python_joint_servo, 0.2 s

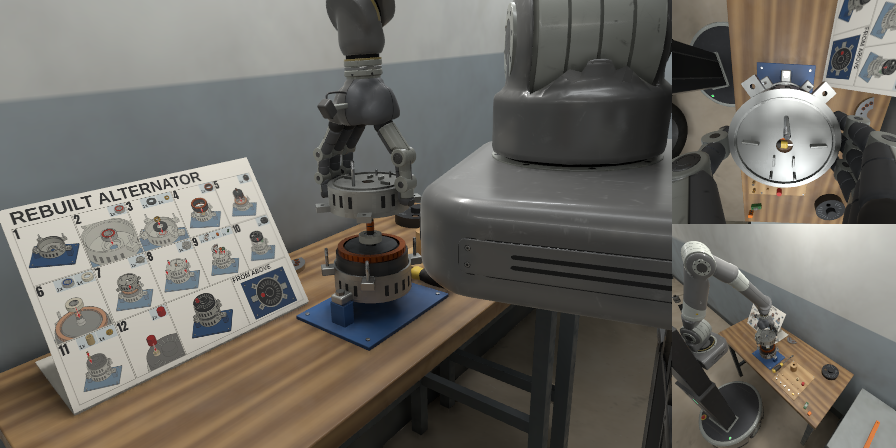R joints 73 19 42 131 -31 43 -12, 384 -218 221, 0 1 -100, 97 -26 0, 130, tips 0 -77 177, 30 70 179, 0 76 178, -30 70 179. Torso joints 854. Base. Camera 21 530 433, 47 -82 -31, -88 -48 -7
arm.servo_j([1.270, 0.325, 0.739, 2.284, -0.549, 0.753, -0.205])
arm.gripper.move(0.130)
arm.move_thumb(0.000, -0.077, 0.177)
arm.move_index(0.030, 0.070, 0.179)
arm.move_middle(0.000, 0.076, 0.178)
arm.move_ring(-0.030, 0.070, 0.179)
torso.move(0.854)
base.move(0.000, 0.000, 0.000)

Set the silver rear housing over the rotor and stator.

arm.servo_j([1.253, 0.338, 0.721, 2.287, -0.569, 0.734, -0.178])
arm.gripper.move(0.115)
arm.move_thumb(0.000, -0.053, 0.179)
arm.move_index(0.030, 0.059, 0.180)
arm.move_middle(0.000, 0.057, 0.180)
arm.move_ring(-0.030, 0.059, 0.180)
